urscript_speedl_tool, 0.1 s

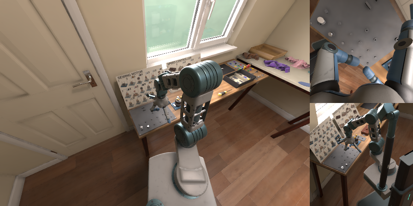R 43 642 467, 2 100 2, 89 -2 45, 18, tips 0 -19 127, 124 0 138, 0 18 127, -124 0 138. Base. Head -1 50. Camera 1497, 0 77 64, 100 0 0

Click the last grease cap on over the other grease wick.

speedl(in_tool([-0.077, -0.257, 0.046, 0.00, 0.00, 0.00]), a=5)
rq_move(226)
set_thumb([0.000, 0.000, 0.000])
set_index([0.000, 0.000, 0.000])
set_middle([0.000, 0.000, 0.000])
set_ring([0.000, 0.000, 0.000])
set_base([0.000, 0.000, 0.00])
set_head([0.00, 0.00])
